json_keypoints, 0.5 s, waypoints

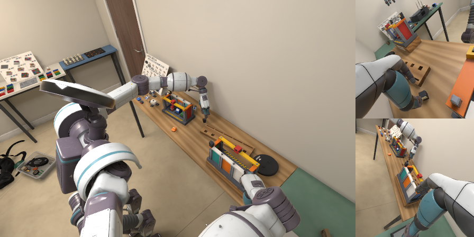R 431 -568 344, 0 0 -100, 71 70 0, 119, tips 21 -14 152, 30 130 154, 6 130 154. L 841 88 85, 0 -3 -100, 39 92 -3, 26, tips 22 -26 153, 22 -90 154, 8 -54 92. Camera 104 -689 1065, 39 62 -68, 78 -61 -11
{"right": {"points": [430.4, -568.1, 463.6, 381.3, -617.3, 343.7, 479.9, -519.4, 343.6], "thumb": [21.4, -13.7, 151.9], "index": [29.9, 129.7, 153.6], "middle": [5.8, 130.3, 154.5]}, "left": {"points": [841.3, 91.4, 204.9, 850.0, 108.8, 84.4, 832.1, 67.0, 85.6], "thumb": [21.6, -26.2, 153.2], "index": [22.0, -89.8, 154.5], "middle": [8.4, -54.4, 92.4]}}

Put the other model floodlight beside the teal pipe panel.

{"right": {"points": [430.0, -567.9, 463.8, 380.9, -617.1, 343.7, 479.6, -519.2, 343.8], "thumb": [21.2, -13.5, 151.9], "index": [30.0, 129.5, 153.6], "middle": [5.7, 130.2, 154.5]}, "left": {"points": [841.0, 91.4, 177.0, 850.6, 108.9, 56.6, 832.7, 67.6, 57.5], "thumb": [21.6, -27.2, 153.2], "index": [21.9, -89.7, 154.9], "middle": [8.3, -54.5, 92.7]}}
